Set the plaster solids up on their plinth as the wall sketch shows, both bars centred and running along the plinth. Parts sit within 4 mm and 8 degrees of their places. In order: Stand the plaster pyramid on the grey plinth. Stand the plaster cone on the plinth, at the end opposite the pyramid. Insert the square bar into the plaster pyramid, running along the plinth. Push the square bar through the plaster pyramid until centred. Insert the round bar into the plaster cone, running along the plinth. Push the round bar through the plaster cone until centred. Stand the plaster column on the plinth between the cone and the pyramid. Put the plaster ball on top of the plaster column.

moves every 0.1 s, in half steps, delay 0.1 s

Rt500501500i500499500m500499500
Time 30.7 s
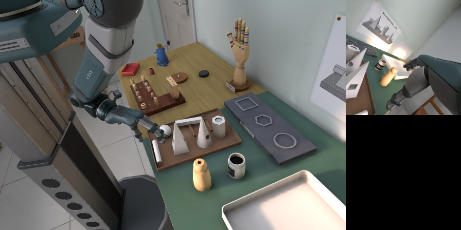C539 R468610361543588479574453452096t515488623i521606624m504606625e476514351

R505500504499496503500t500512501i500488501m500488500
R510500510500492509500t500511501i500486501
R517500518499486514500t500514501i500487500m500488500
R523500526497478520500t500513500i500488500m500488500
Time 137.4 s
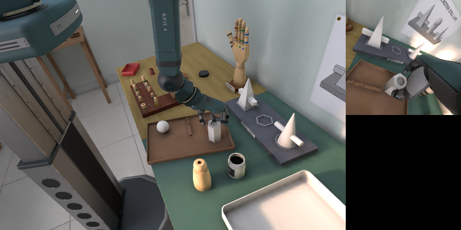C539 R518631388502599510598500478036t515511624i515582625m506543574e489491385

R500514500
hold
hold
hold
hold
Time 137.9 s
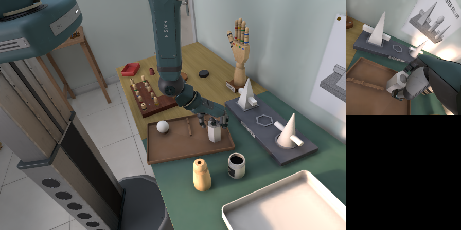C539 R518633388502599510598500478036t515511624i515582625m506543574e489493385

hold
R501500497
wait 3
Rt500507500i500495500
hold
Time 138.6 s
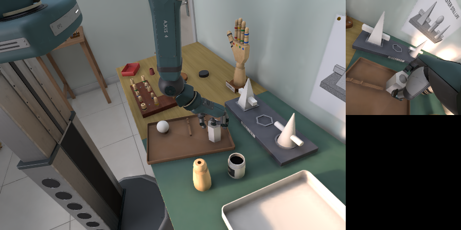C539 R518633388502599510598500478035t515512624i515581625m506543574e489493385

Ri500495500
Rt500504500i500495500
Rt500503500i500495500
Rt500503500i500495500
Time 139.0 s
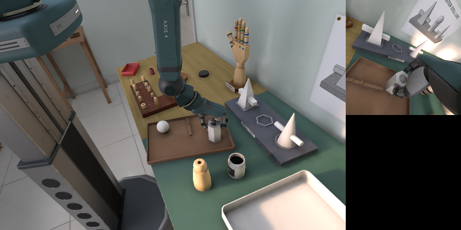C539 R518633388502599510598500478024t515519624i515574626m506543574e489493385

Rt500499500i500499500
Rt500506499i501493499m500500499
Rt501514497i502486497m500500497
Rt501520496i502480495
R500490500m500500497
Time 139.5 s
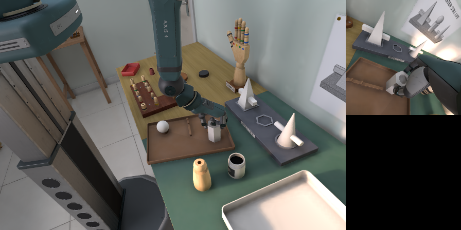C539 R518633388502599510598500478022t515520624i515572625m506543572e489493385

R500474500t502520495i502480495m500500497
R500464500m500500497
R500462500m500500497
R500470500
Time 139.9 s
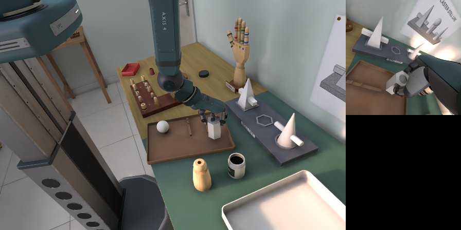C539 R518627388502599510598500478022t515521624i515572625m506543568e489487385

Rt501519496m500500497
hold
Rm500500497
hold
R513498502
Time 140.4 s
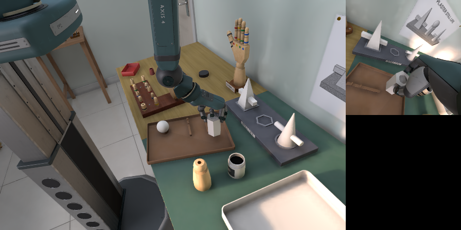C539 R518625388502599510598500478022t515520624i515572625m506543564e489485385

R533496507500498500500m500501499
R561492512500496500500
R586490517500496500500
R604490521502496499500
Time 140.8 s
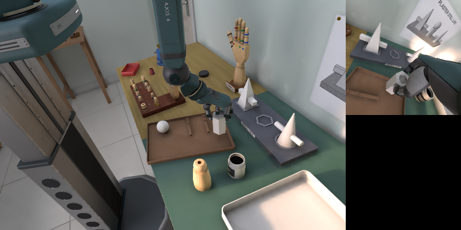C539 R527624390502599510598500480022t515520624i515572625m506544563e489484387

R610490523502496499500
R610490523502496499500
R605494523
R593500520502496499500
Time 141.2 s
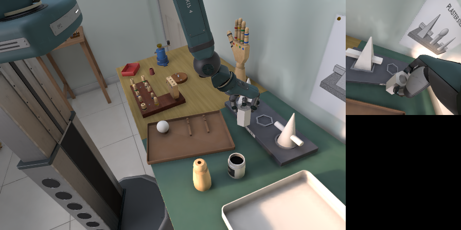C539 R550623395501599512598501483022t515520624i515572625m506544563e490489391

R572508516
R548512508
R527514504
R513512502
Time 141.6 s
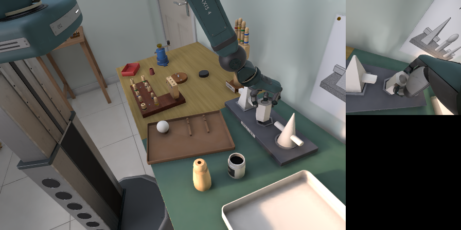C539 R564625398501599512599501484022t515520624i515572625m506544563e490497392

hold
hold
hold
R500504500
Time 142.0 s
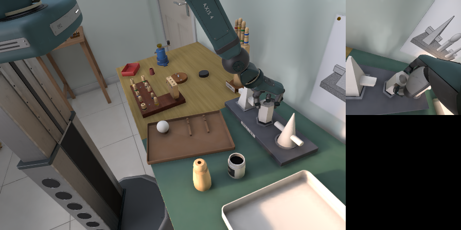C539 R565626398502599512599500484022t515520624i515572625m506544563e490499392

R500512500
R500516500
R499512498
R499506498
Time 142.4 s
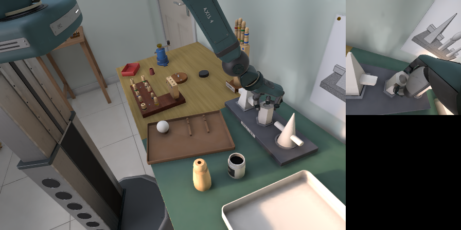C539 R565629398501599512599500484022t515520624i515572625m506544563e489502392

hold
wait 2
Rt500510498i501490498
Rt499500500i500499500
Rt500498500i500502500
